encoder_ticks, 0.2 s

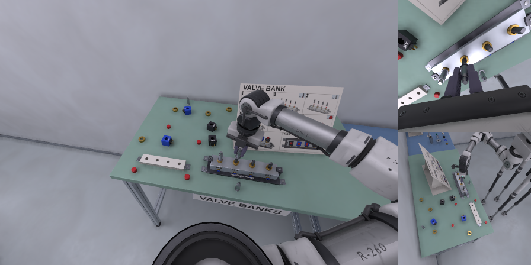R joints 71 100 -89 122 -81 85 -110, 644 -66 119, 0 0 -100, -34 -94 -1, 15. Torso joints 671. Base. Camera 249 15 613, 68 13 -72, 19 -98 0
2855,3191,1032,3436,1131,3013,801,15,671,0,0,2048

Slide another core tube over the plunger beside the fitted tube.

2851,3180,1012,3435,1110,3001,802,9,671,0,0,2048
